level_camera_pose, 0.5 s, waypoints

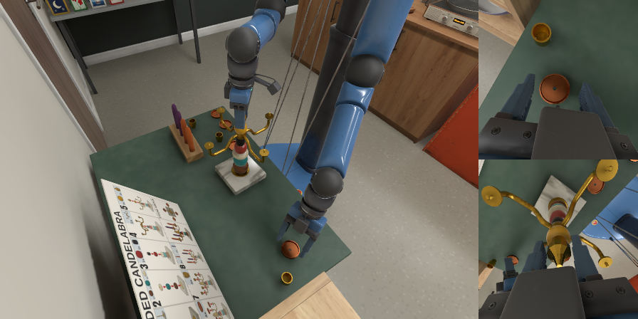R 8 501 571, 0 100 0, 19 0 98, 40. L 157 722 280, -30 88 -37, -78 0 63, 68. Base. Camera 1519, 0 77 64, 100 0 0
R502625393500600500519500598040 L539680320470588463422500563068 B500500500

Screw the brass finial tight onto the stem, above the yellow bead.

R502625393500600500425500566040 L539680320470588464423500564068
